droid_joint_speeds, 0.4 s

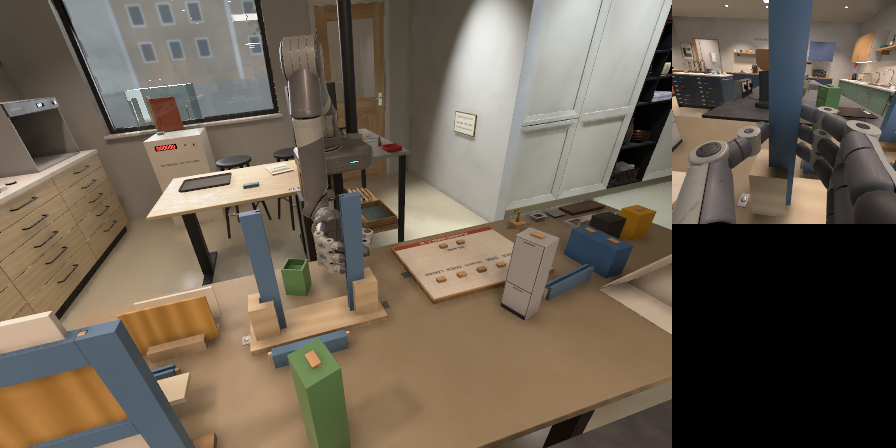R joints 16 53 -1 129 16 -112 127, 678 -82 169, 100 7 0, 7 -100 0, 34, tips 0 -30 175, 30 27 178, 0 27 178, -30 28 178. Torso joints 885. Base. Camera 1234 -227 554, -86 18 -47, 25 96 -9

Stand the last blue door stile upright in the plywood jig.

[0.00, 0.00, 0.00, 0.00, 0.00, 0.00, 0.00, 0.71, 0.000, -0.071, 0.020, 0.000, 0.044, 0.008, 0.000, 0.046, 0.009, 0.000, 0.046, 0.011, 0.000, 0.000, 0.000, 0.000]
